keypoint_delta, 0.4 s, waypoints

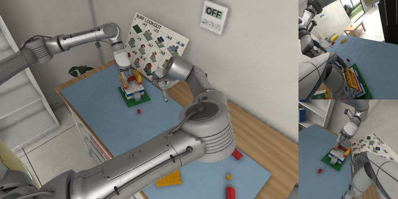R 45 639 657, 0 100 0, -38 0 92, 73, tips 9 -10 133, 16 112 134, 7 47 80, -11 44 71. L -132 675 781, 1 100 0, -47 0 88, 39, tips 12 -13 134, 17 -86 135, 7 -49 68, -11 -47 60. Base. Camera 1585, 0 73 69, 100 0 0

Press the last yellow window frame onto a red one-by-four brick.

R501501500498500506500499497t500500500i500500500m500500500r500500499 L501500501496501503500501495t500502500i500498500m500500500r500501500 B500500500
